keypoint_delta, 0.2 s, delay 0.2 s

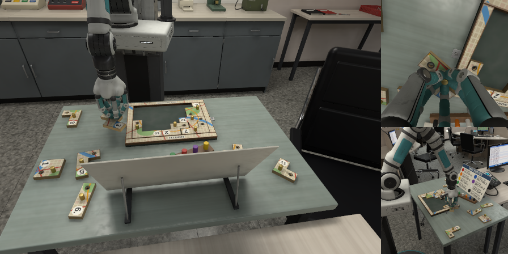R -257 488 689, -1 100 0, 87 1 -49, 7, tips 0 -11 146, 11 -4 147, 7 10 146, -7 10 147, -11 -3 147. Base. Camera 568, 2 62 79, 100 -4 0

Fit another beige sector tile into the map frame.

R576500529512499501491499498t500514492i479508485m487483486r512482486l522507485 B500500500
